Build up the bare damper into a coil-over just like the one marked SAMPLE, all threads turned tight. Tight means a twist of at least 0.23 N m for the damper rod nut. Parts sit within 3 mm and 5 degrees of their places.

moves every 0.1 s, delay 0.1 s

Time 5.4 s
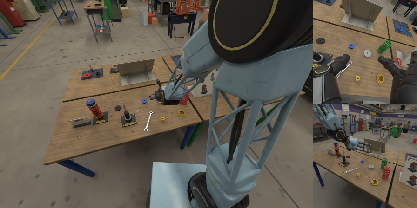C550 R508654409484562577591480535081t500445676i530624657m500549678r470624657e537511301

R541539503497506503500t500502500i500501500m500501500r500501500e506516539
R541539502497505503500t500503500i500501499m500501500r500501499
R541539500497505503500i500503497m500508501r500503497
R541539499496506503500
R541540497496505503500
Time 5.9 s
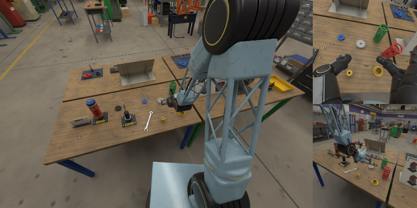C550 R530675411487566574595488527073t500449676i530624658m500545678r470624658e543520322

R540540496497505503500m500502500
R539540495497505503500
R538540494497506503500e523530537
R536540493497505503500e523532535
R532540493497505503500e524533532
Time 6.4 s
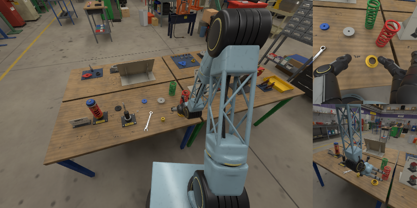C550 R551697409491570571598495518076t500449676i530625657m500548678r470625656e555534343

R526535494498504503500e521530527
R517528496499503502500
R509520498499502501500
R505514500
R503509501
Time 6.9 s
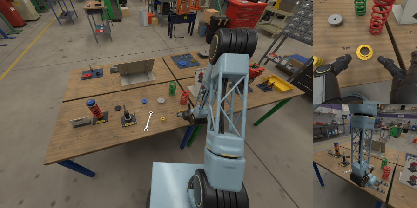C550 R563714406492572569599500512076t500449676i530625656m500548678r470625656e565548356

R501507500
hold
R499501500
hold
hold
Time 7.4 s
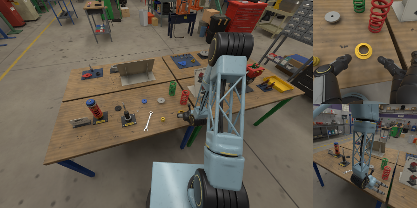C550 R564717406492572569599500512076t500449676i530625656m500548678r470625656e565551358

R500501502
R499505508t500504500m500496500
R497510516t500505500m500495500
R495515522t500505500m500495500
R495517523i500499501m500496500r500499501
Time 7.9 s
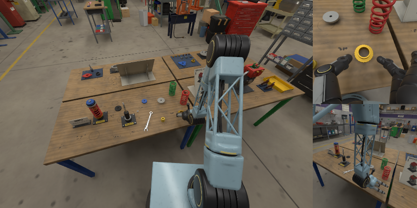C550 R563720411492572569599500512070t500452676i530625656m500545678r470625656e565553360

R497517517t500509499i500497503m500486498r500497503
R499514511t500501500i500500501m500498500r500500501e496515510
R499511505m500503500e496512508
R499508503t500498500i500501499r500501499e498509506
R500505501e500505503
